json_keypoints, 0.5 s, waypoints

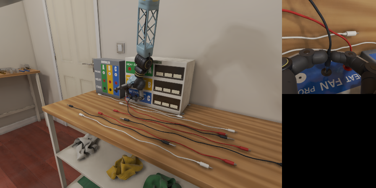R 766 187 874, 5 34 -94, -4 94 33, 3, tips 0 -15 157, 30 126 156, 0 12 159, -30 126 156. Camera 39 -326 1222, 81 49 -33, 53 -85 3
{"arm": {"points": [759.9, 146.2, 987.1, 766.3, 175.5, 870.3, 765.4, 197.6, 878.2], "thumb": [0.0, -14.9, 156.6], "index": [30.3, 126.1, 155.5], "middle": [0.0, 11.8, 158.9], "ring": [-30.3, 126.3, 155.5]}}

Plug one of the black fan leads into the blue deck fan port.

{"arm": {"points": [764.3, 144.8, 988.8, 782.1, 176.1, 873.9, 781.1, 195.0, 880.6], "thumb": [0.0, 4.3, 144.0], "index": [30.3, 126.0, 155.8], "middle": [0.0, -19.2, 136.0], "ring": [-30.3, 125.9, 155.9]}}
